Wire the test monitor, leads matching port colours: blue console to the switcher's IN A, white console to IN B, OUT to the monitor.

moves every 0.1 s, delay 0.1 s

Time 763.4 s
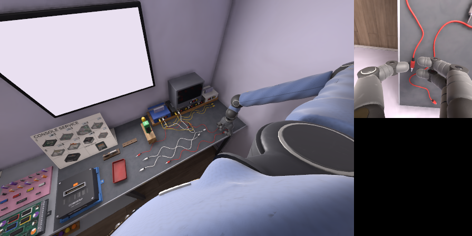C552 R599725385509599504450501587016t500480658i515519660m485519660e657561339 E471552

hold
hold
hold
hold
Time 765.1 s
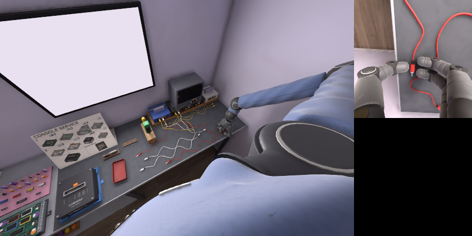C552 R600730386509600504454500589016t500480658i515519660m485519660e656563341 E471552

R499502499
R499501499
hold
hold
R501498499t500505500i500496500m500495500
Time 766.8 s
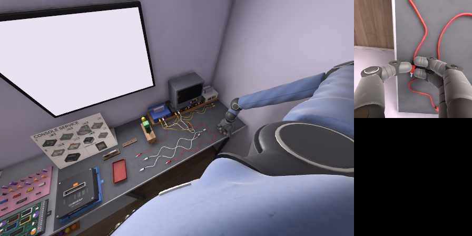C552 R600731386509600505450500587003t500486658i515511659m485512660e655563341 E471552

hold
Rt500505498m500495498
R500499498i500497499
Rt500506497i500497498m500494497
Ri500496498m500493497
R499496498
R498491499t500507496i500495498
R497482500500498500500
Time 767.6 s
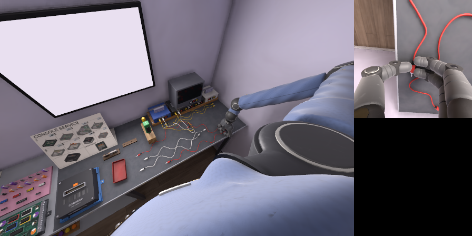C552 R600730386509599505450500587003t500486659i515511660m485512661e656563341 E471552

R495471501500497500500t500509495i500494497m500492496
R489462503500494501500
R481454506500490501500i500494496m500490495
R469459511500483502500t500510494i500493496
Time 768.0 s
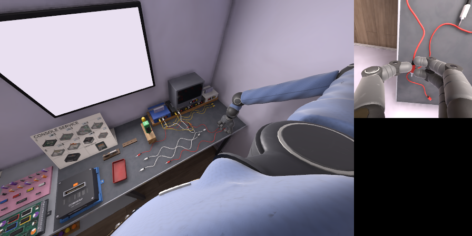C552 R597717387507600506444499583003t500486659i515510660m485512661e659559336 E471552

R456473517500475503500
R447486522500470503500e481503528
R445494523500469503500t500511493i500492495m500489494e475502534
R441497524501467504500
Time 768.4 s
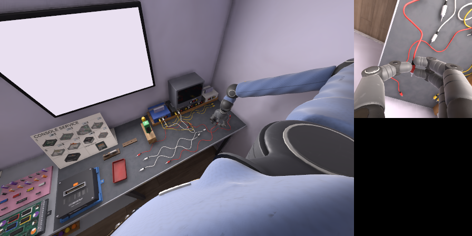C552 R579707395501600508419496558003t500486659i515510660m485512661e657558340 E471552

R444498521501469504500t500512493i500491495m500488494
R445498519500470504500
R446498520500470504500t500513492m500487493
R445498521501469505500t500514492i500490494e465503532
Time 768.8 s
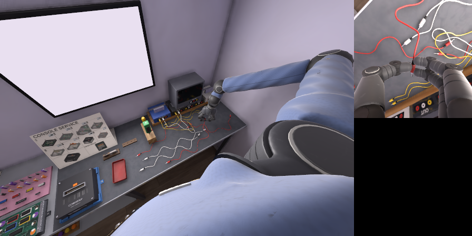C552 R554706405492599506401491514002t500486659i515510660m485513661e644560355 E471552

R445499522501469505500e463500532
R446500522501471504500t500515490i500489493m500486492
R446503524501473504500
R451508524500478503500t500516490i500488493m500484492
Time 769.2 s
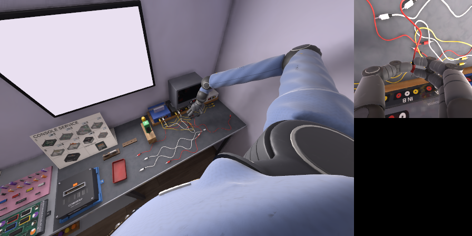C552 R530707415484599501406485469002t500487659i515510660m485513661e628560370 E471552

R461512523500485502500
R473512519501492501500e468507517
R481509513501496501500t500517489i500486492m500483490
R488505507501498501500
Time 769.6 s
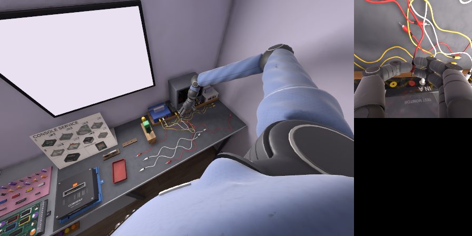C552 R515713425482598498415483450002t500487659i515510661m485513662e610564380 E471552

R496501502t500518487i500485491m500482489
hold
hold
hold
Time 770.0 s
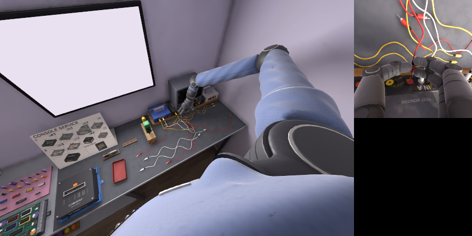C552 R513714426481598498416482449002t500487659i515510661m485513662e607565382 E471552

R498499501501501500500
R498498503501502500500
R498498503501502500500
R498497503501502501500
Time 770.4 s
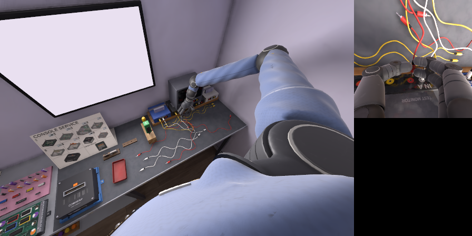C552 R513714428481598499415483451002t500487659i515510661m485513662e607565382 E471552

R498497503501503501500
R498498504
R497499504501501500500
R496500504
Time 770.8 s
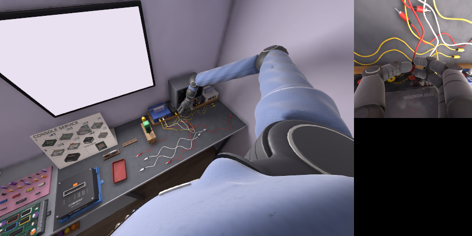C552 R512714430480598501413483453002t500487659i515510661m485513662e607566382 E471552

R496500503
R497499503
R496497506
R495498508
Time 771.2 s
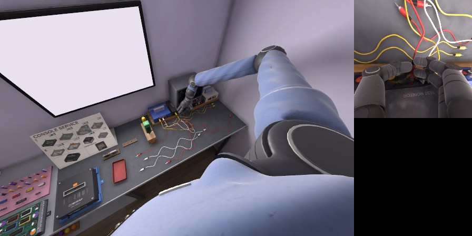C552 R511714432480598501413483453002t500487659i515510661m485513662e605566383 E471552

R494497509
R494496509
hold
R496497506
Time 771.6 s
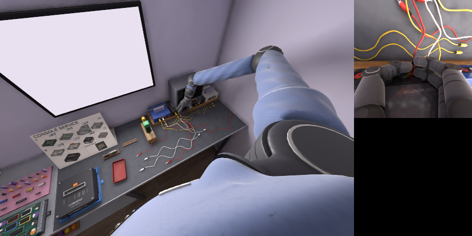C552 R509714434480598501414483453002t500487659i515510661m485513662e603567384 E471552

hold
hold
R499497500
R501497496
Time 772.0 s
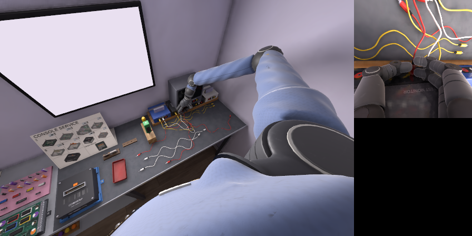C552 R509714434480598501414483452002t500487659i515510661m485513662e603567385 E471552

R502497495
R501497495
hold
hold
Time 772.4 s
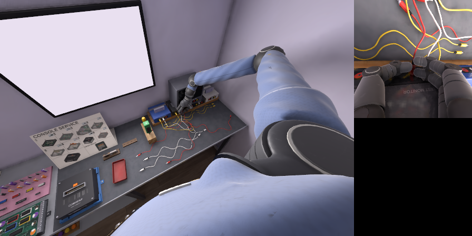C552 R510714433480598501413483453002t500487659i515510661m485512662e605567383 E471552

Rt500517488i500487491m500484490
R500497497501500500500t500508494i500496495m500492494
Rt500497499i500505498m500502497e498500501
R501497497499500500500t500493500i500508499m500506498
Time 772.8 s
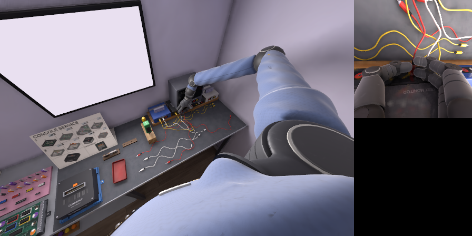C552 R510714433480598502413483453002t500487659i515510660m485513662e605567383 E471552

Rt500492500i500509500m500507499
R500498499i500506501
Rt500498500m500502501
hold
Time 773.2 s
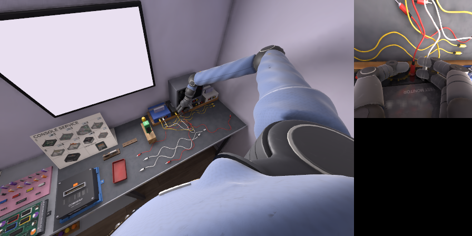C552 R510714433480598501413483453017t500479659i515519660m485519660e604566383 E471552

R500498499t500501500
R501492498
R503485495
R505480486501497500500
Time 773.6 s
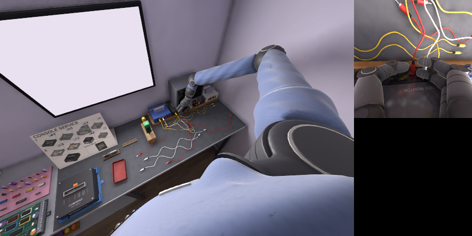C552 R511712433480598501413483453017t500480659i515519660m485519661e605566383 E471552

R505478475501494499500
R504481460501489499500e517490492
R500486448501485499500e516492492
R495493440502482499500e512495494
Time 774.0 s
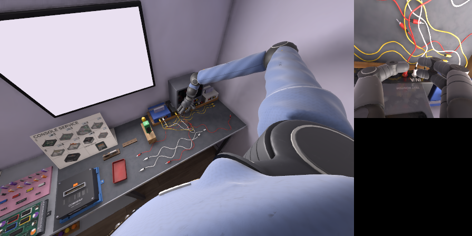C552 R512704420481598501420484443016t500480659i515519660m485519661e612561380 E471552

R489498438502480499500e504500498
R484501438502479499500e496503502
R481503438502479499500e489503506
R479504439502479499500
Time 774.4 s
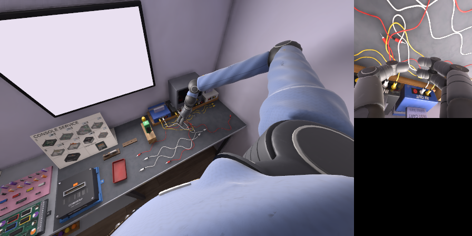C552 R507704394482598499440489421016t500480659i515519660m485519661e614560379 E471552

R479504440502479499500
R479504440502479499500
R479503440502479499500e470508513
R478504438502478499500e464509515
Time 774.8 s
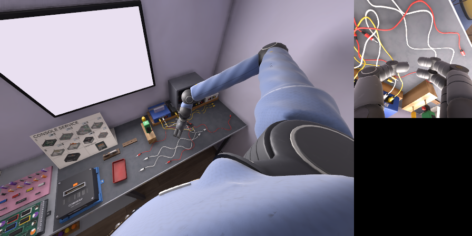C552 R498706368484599498468493406016t500480659i515519660m485519661e605563383 E471552

R478504439502479499500e462514514
R479504439502479499500e456516513
R479504441502479499500e451516513
R480509443502479499500
